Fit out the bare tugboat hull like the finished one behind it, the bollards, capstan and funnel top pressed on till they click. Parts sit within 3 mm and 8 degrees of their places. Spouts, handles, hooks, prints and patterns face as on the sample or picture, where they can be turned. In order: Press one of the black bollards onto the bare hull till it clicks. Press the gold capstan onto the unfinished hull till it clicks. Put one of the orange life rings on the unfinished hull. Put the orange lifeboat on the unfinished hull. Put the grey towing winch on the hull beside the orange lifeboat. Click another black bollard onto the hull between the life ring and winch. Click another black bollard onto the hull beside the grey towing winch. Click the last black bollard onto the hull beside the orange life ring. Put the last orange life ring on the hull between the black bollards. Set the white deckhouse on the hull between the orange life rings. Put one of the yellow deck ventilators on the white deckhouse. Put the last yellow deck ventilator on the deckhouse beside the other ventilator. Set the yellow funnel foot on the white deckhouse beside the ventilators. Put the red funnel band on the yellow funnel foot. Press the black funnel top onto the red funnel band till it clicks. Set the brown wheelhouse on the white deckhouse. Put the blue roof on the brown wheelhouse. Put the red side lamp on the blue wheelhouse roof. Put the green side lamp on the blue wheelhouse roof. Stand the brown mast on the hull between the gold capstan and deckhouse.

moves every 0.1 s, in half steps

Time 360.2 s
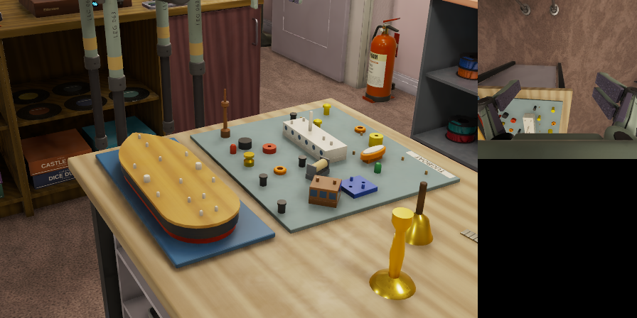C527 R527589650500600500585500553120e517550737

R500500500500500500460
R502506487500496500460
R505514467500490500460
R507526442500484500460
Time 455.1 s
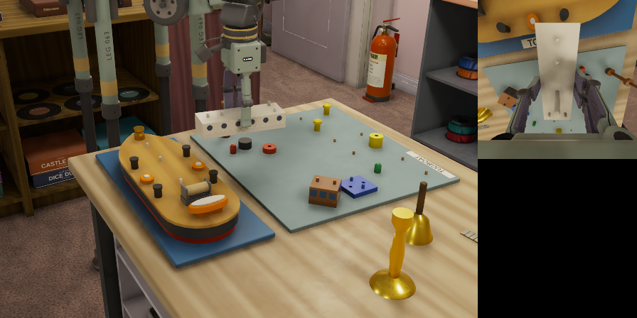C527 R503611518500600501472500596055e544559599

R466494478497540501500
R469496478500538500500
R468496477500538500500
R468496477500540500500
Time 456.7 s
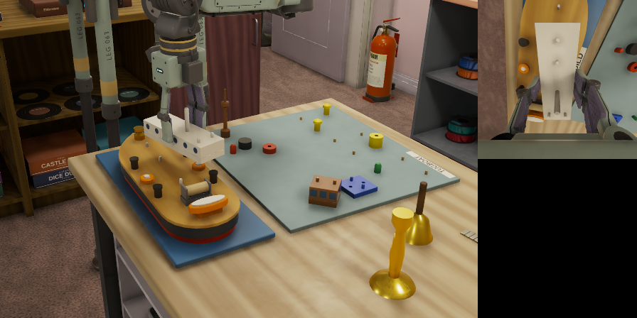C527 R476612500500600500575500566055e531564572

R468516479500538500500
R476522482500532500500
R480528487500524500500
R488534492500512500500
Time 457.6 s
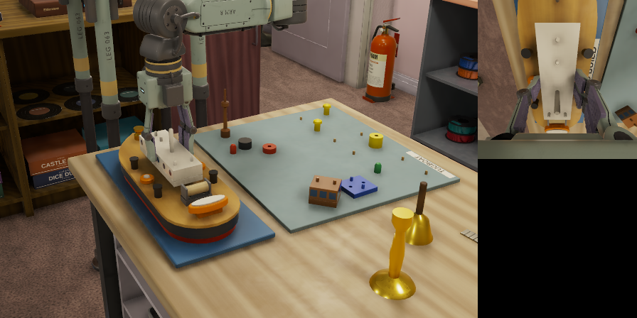C527 R471620496501600500588500548055e527568566

R500502500
R499504502
R499508502
R501510503
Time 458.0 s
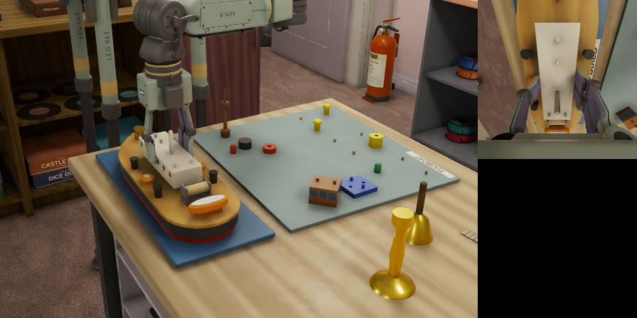C527 R470621497501600500588500548055e527569566

R502510501
R500508500
R500510500
R500512500500500500500
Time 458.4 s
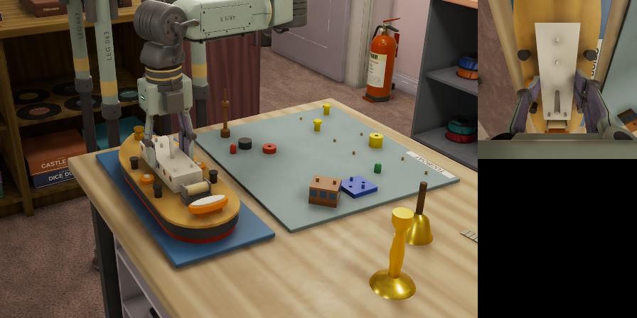C527 R471624497501600500588500548055e527570566

R500508500
hold
hold
R500500500500500500500
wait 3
R500500500500500500512
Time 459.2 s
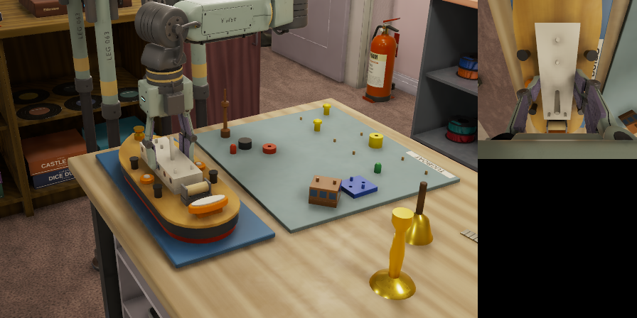C527 R471624497500600500588500548055e528571567

hold
hold
hold
hold
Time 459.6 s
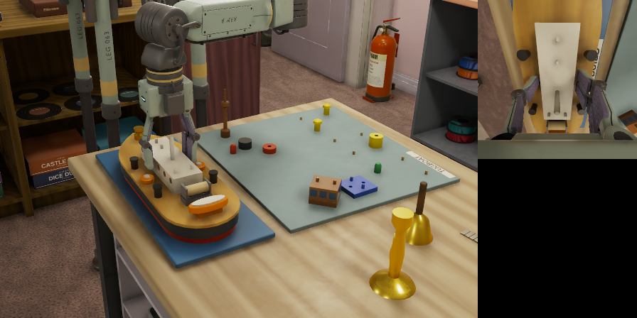C527 R471624497500600500588500548067e528571567

R500482500
R500460500
R506432506500498500500
R513416513500496500500
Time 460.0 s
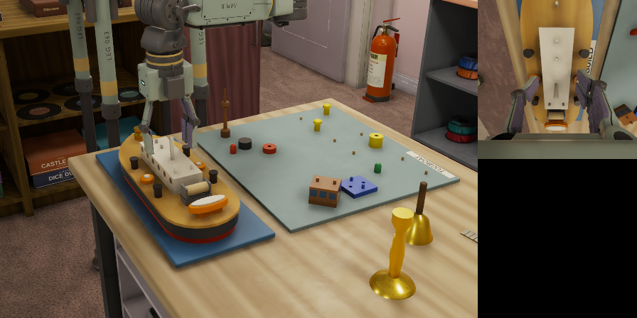C527 R471614497500600500587500549067e527567567

R532416528500488500500
R550428544500482500471e530456553
R568452561501478498500e541462572
R577470569503474499500e547474585
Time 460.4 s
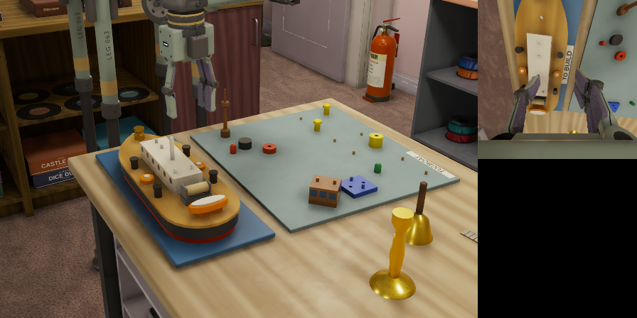C527 R482601507501600499580500560058e533558577

R581488574502472501500
R582498575502472501500
R584508576500472500500
R581514574500474500500
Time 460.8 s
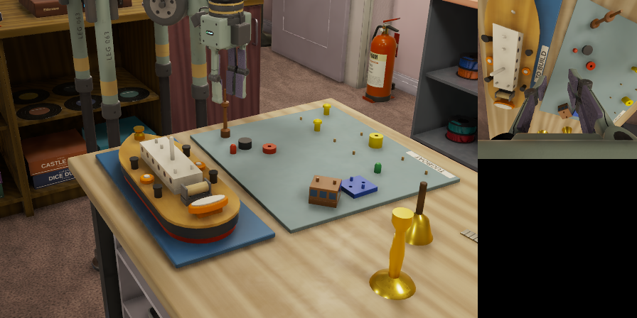C527 R499601522500600499567501574038e543558597

R579520573503474499500
R581522574503472499500e518490605
R582526572503472499500e510482609
R581530574500474500500e506498604
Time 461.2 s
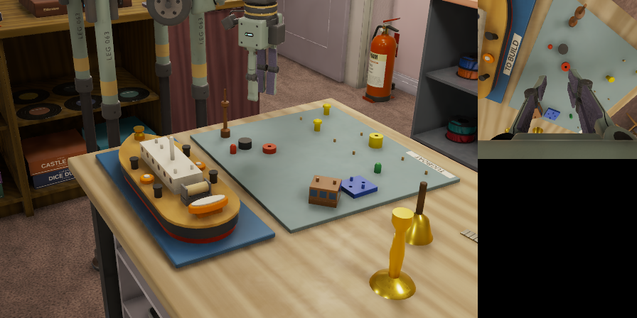C527 R516606537500600500551500586038e547557618

R579534573500474500500e505516599
R577536569500474500500
R577538569503474499500
R577540569503474499500
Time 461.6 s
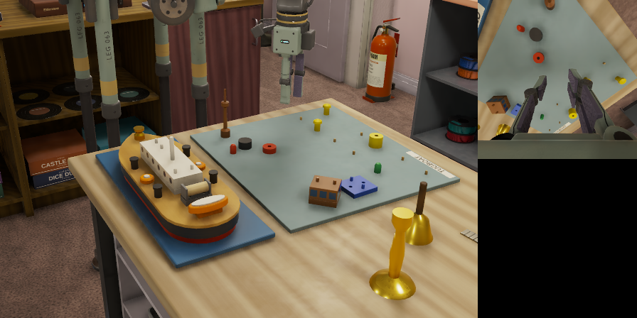C527 R532614552500600500535500594038e548562638

R575546568500474500500
R572548566500476500500
R564550559501478498500
R552548548501482498500
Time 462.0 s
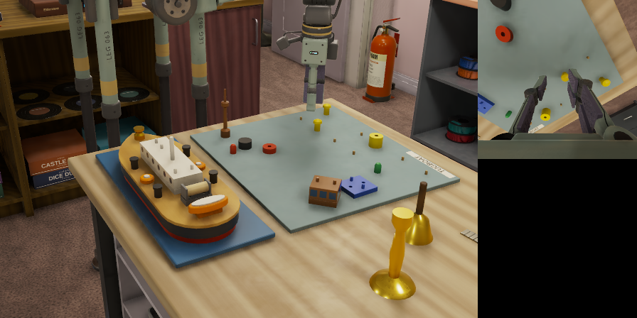C527 R546624564500600500519500598038e545567653

R533544531
R514536511500496500500
R503522502
hold
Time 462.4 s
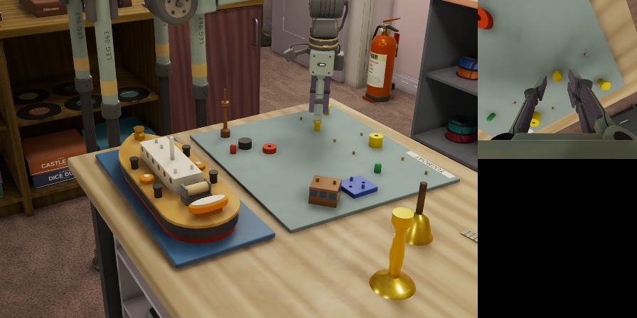C527 R549630567499600500515500599038e544571657

hold
hold
R498512499
R498526499
R498530499
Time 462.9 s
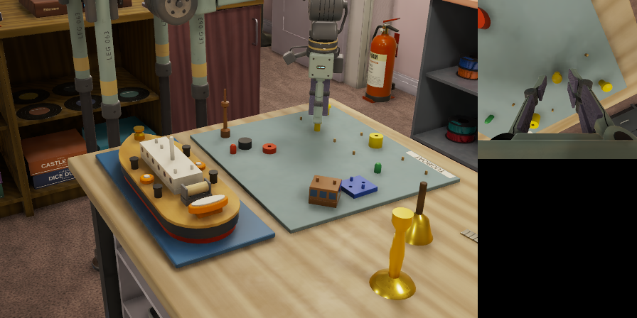C527 R549632567500600500516500599038e544573657

R500524500
R500512500
hold
hold
R500500500500500500472
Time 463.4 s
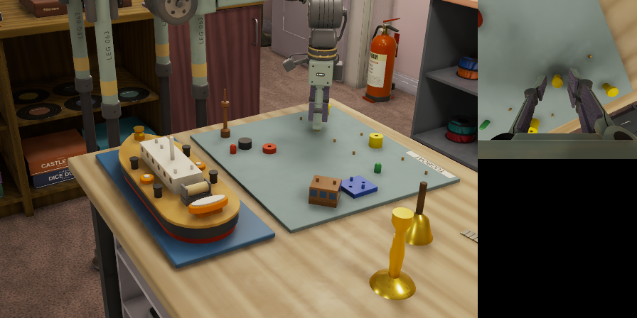C527 R549635567500600500516500599038e545574657

hold
hold
hold
hold
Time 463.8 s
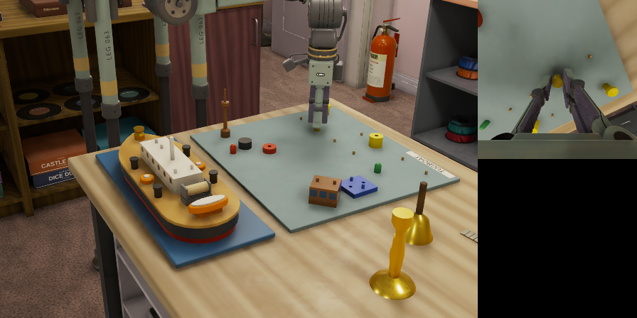C527 R549635567500600500516500599019e545574657

hold
hold
hold
R498488499
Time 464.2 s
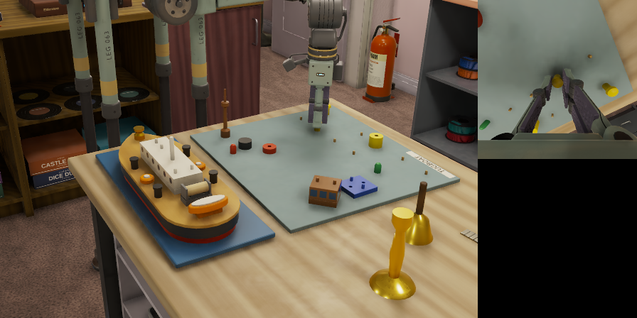C527 R549635567500600500516500599018e545574657

R497466498
R487442487500498500500
R475428469
R459426449500496500500
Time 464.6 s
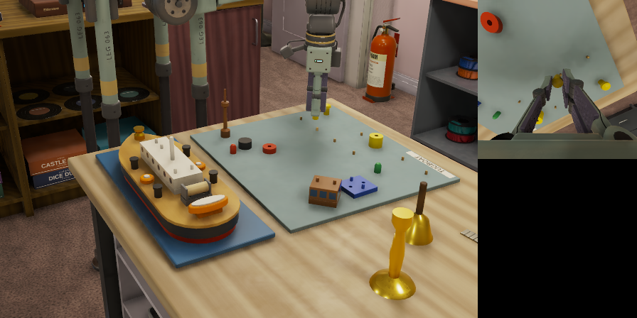C527 R546625564500600500515500599018e545569655

R447434435500494500500
R438446426500494500500
R434454421500494500500
R433462420500494500500
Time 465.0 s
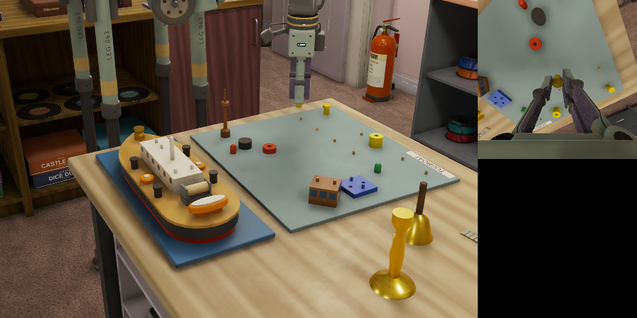C527 R534613550500600500511500599018e547560639

R434468419500492500500
R430470416499492502500
R430474416499492502500
R429478415499494502500
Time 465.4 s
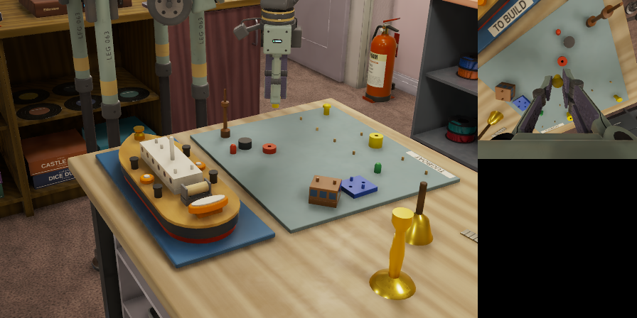C527 R520607533500600501505499600018e547555619

R430480414498494499500
R430484416498492499500
R429486415498492499500
R430490416497492501500
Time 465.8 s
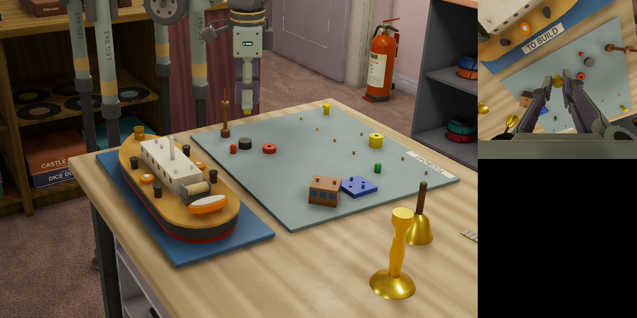C527 R507604518500600501500499600018e541551598

R430494416499494502500
R430498416500494500500
R428500413498492499500
R430506414498492499500
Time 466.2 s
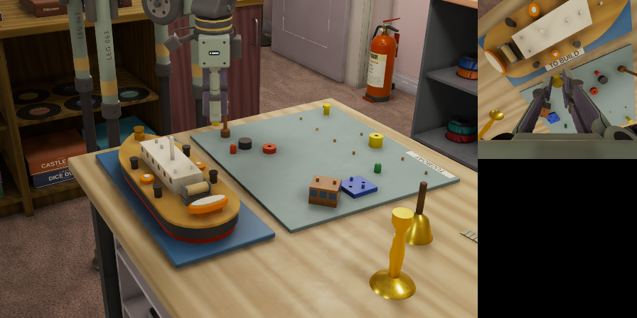C527 R490603498500600501495499600018e531550578

R430512416497492501500
R438522424497494501500
R448534437497496501500
R466540457498496499500
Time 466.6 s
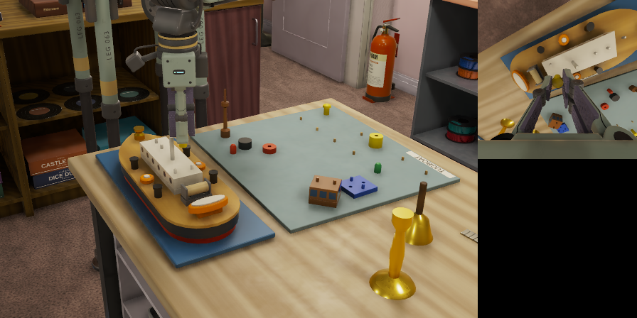C527 R477607483500600501490499600018e519553563

R484542477
R497530493
hold
hold
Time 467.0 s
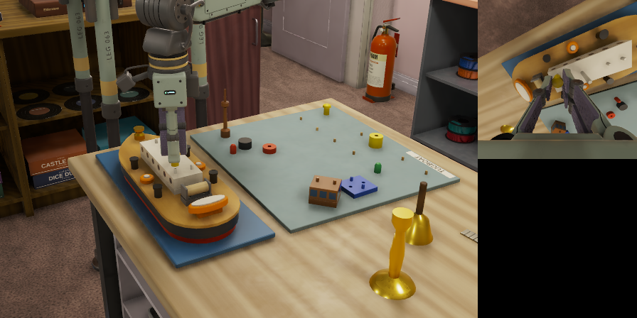C527 R475613480500600500489500599018e517556560

hold
R500500500
R500502500
R500506500
R500510500
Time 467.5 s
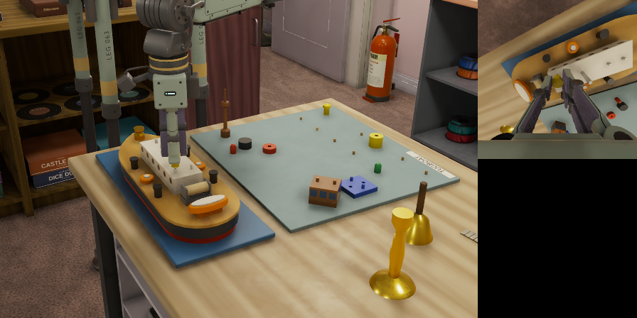C527 R475613480500600500489500599018e517556560

R500510500
R500510500
R500510500
R500512500
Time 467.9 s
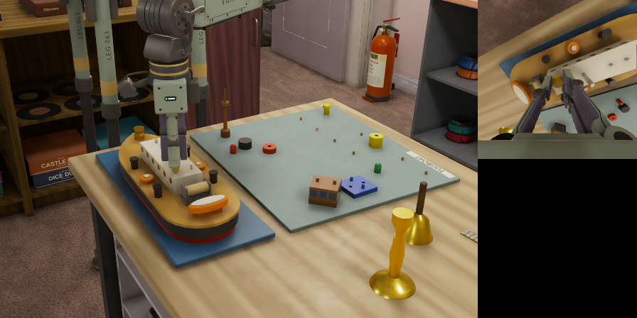C527 R475615480500600500489500599018e517557560

R500512500
R500508500
hold
hold
R500502500500500500514
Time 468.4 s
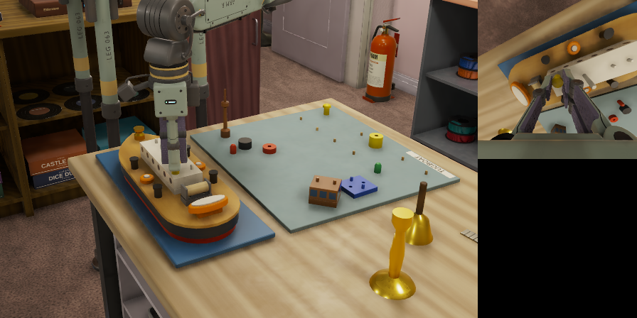C527 R475617480500600500489500599018e517558560

hold
hold
hold
hold
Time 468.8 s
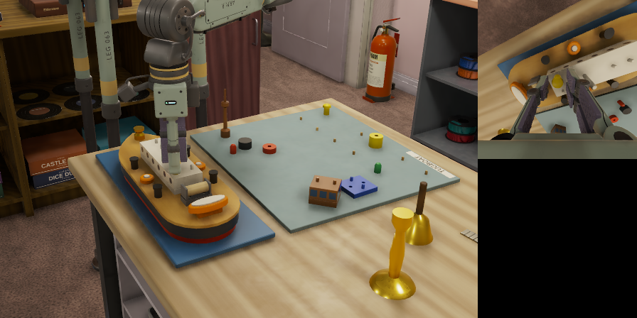C527 R475617480500600500489500599032e518558560

hold
R500488500
R502464501
R510440514
R524428532
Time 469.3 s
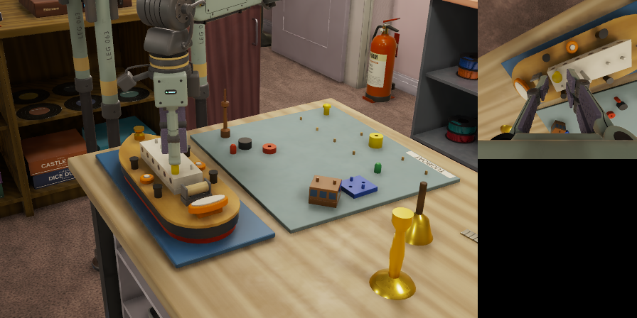C527 R475613480500600500489500599032e518555561

R541432555500500500506
R553448573
R561466583
R567480591
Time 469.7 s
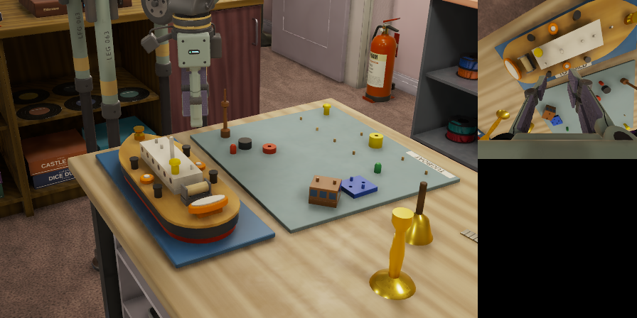C527 R486599495500600499489501599038e527548574

R567492591
R567500591
R568506594
R567510591
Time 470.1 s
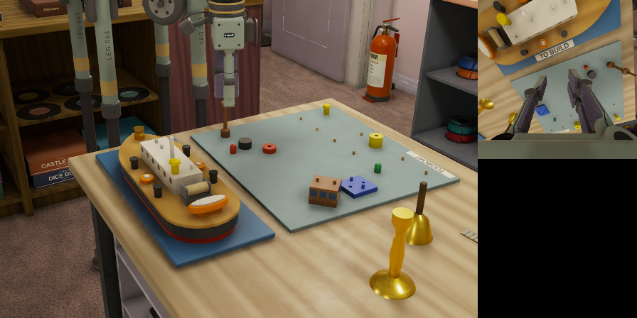C527 R498598511500600499489501599038e538548595

R567514591
R567516591
R565520590
R569522592
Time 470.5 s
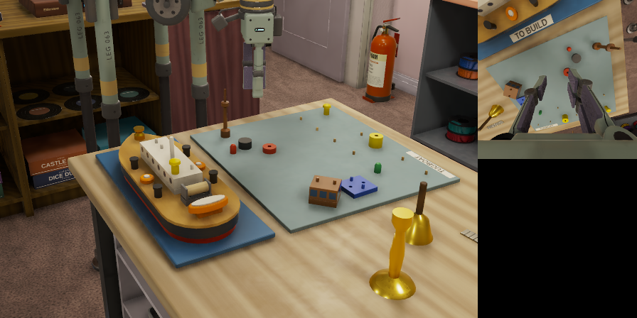C527 R513602532500600499489501599038e545551616

R567524591
R566526589
R565528587
R565530590
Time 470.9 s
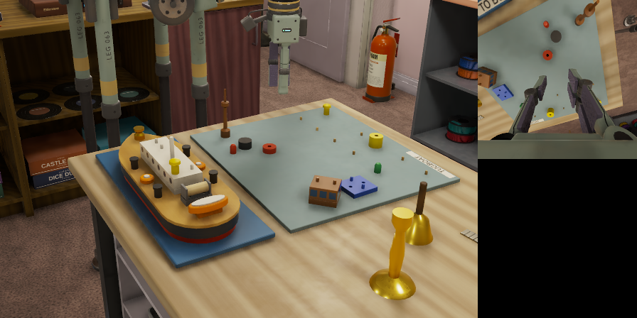C527 R527607550500600499489501599038e547557638

R565530590
R563532586
R563536586
R565538587
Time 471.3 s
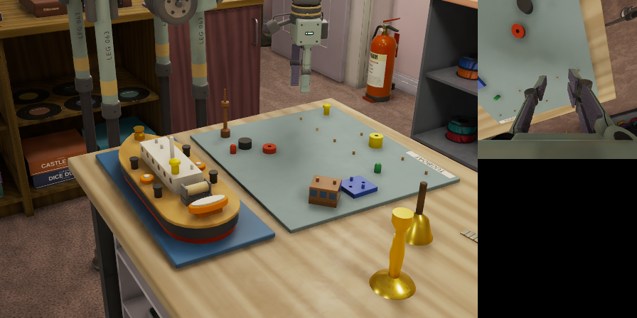C527 R540614569500600500489500599038e543564658

R563540586
R561542585
R557546578
R547544564
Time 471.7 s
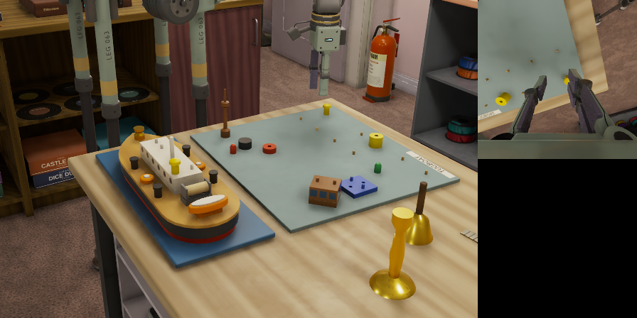C527 R552621584500600500489500599038e536571674

R530540541
R516534523
R506524506
R502512501
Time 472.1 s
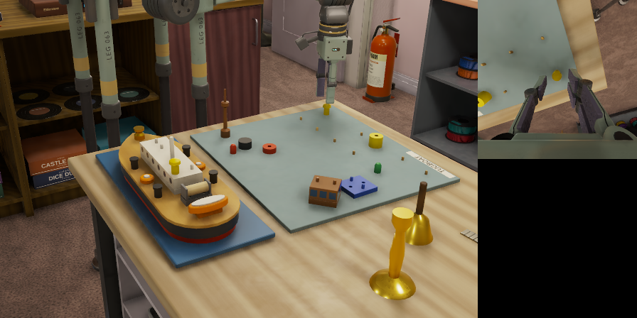C527 R557629591500600500489500599038e533575678

hold
hold
hold
R498512499
R497526498
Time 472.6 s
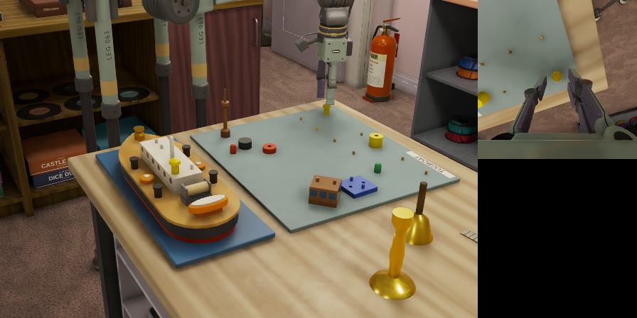C527 R557630591500600500489500599038e533576678

R497530498
R498524499
R500512500
hold
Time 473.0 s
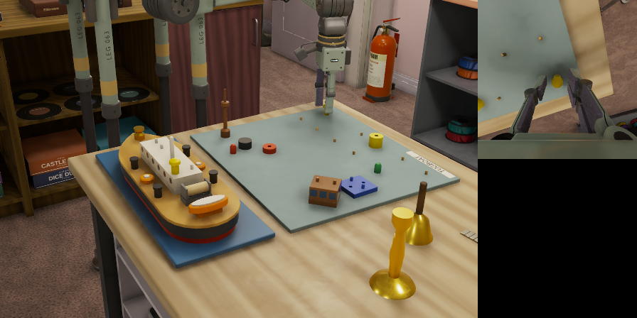C527 R557635591500600500489500599038e534578678

hold
R500500500500500500472
hold
hold
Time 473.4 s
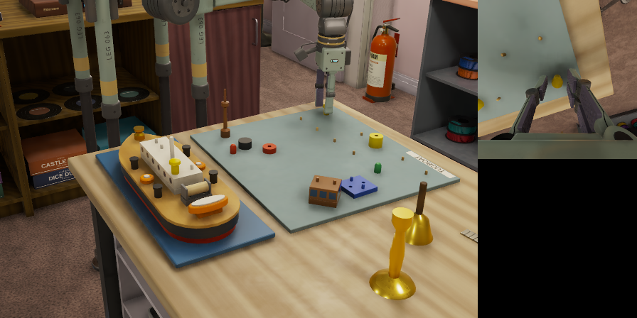C527 R557635591500600500489500599032e533578679

hold
hold
hold
hold
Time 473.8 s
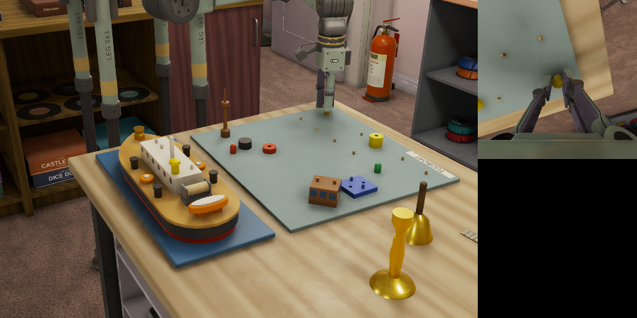C527 R557635591500600500489500599018e534578678

hold
R500496500
R499480497
R495460490
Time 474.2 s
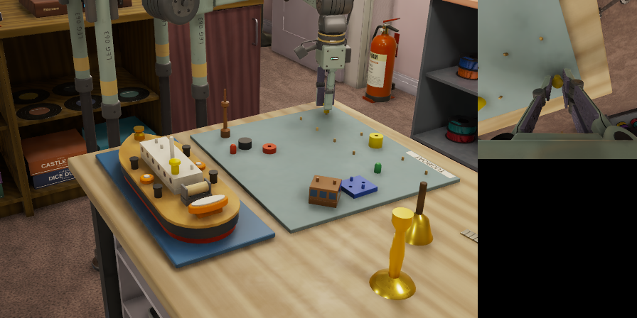C527 R557633591500600500489500599018e534577678

R480448468
R461448446
R448452426
R442458417
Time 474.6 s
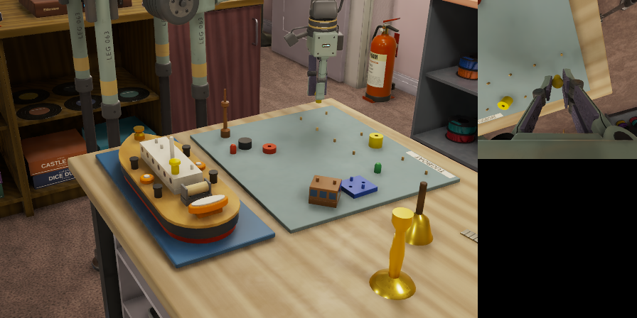C527 R549622579500600500489500599018e538571670

R440466413
R437470409
R437474409
R437476409
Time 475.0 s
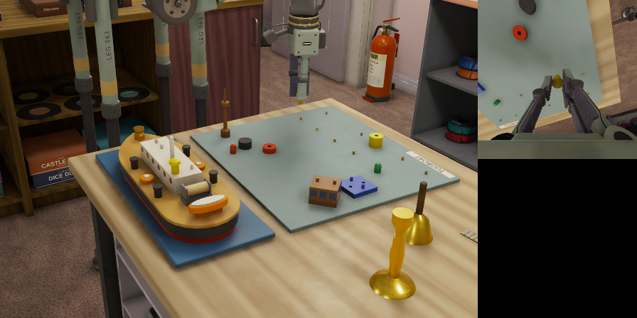C527 R536616561500600501489499599018e545565652

R436478408
R437480406
R437480406
R437482406
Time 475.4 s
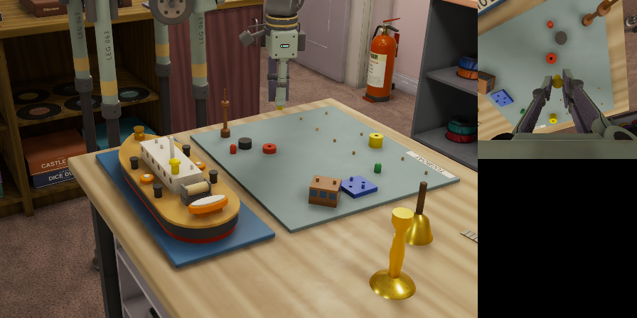C527 R523612542500600501489499599018e548560631

R434484407
R434486407
R435488405
R437488406
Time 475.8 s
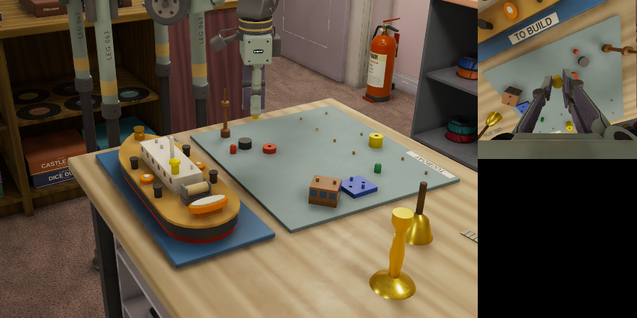C527 R509609523500600501489499599018e545556608

R436490408
R437492409
R437494406
R437496406
